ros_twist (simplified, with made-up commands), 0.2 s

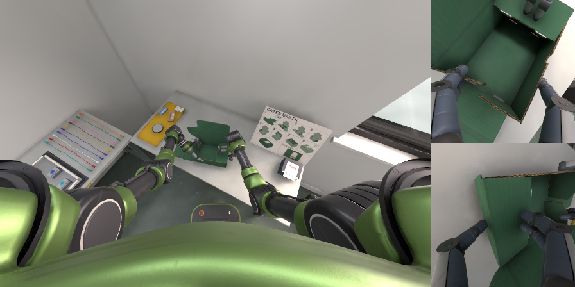R 495 -70 81, 10 41 -91, 21 88 42, 56, tips 0 -35 145, 12 38 147, -12 38 147. L 516 107 75, 9 -59 -80, -97 -23 7, 121, tips 0 68 147, 12 -67 148, -12 -72 146. Base. Head 0 62. Camera 95 0 992, 47 0 -88, 0 -100 0

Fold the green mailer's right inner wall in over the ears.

right_twist: {linear: {x: 0.000, y: -0.002, z: -0.010}, angular: {x: -0.20, y: 0.05, z: 0.00}}
right_gripper: {position: 0.054}
right_thumb: {thumb_x: 0.000, thumb_y: -0.007, thumb_z: 0.002}
right_index: {index_x: 0.000, index_y: -0.002, index_z: -0.005}
right_middle: {middle_x: 0.000, middle_y: 0.000, middle_z: 0.000}
left_twist: {linear: {x: 0.000, y: 0.000, z: -0.002}, angular: {x: 0.01, y: 0.00, z: 0.03}}
left_gripper: {position: 0.105}
left_thumb: {thumb_x: 0.000, thumb_y: -0.016, thumb_z: 0.001}
left_index: {index_x: 0.000, index_y: 0.012, index_z: 0.001}
left_middle: {middle_x: 0.000, middle_y: 0.015, middle_z: 0.001}
cmd_vel: {linear: {x: 0.000, y: 0.000}, angular: {z: 0.00}}
head: {pan: 0.00, tilt: 0.00}
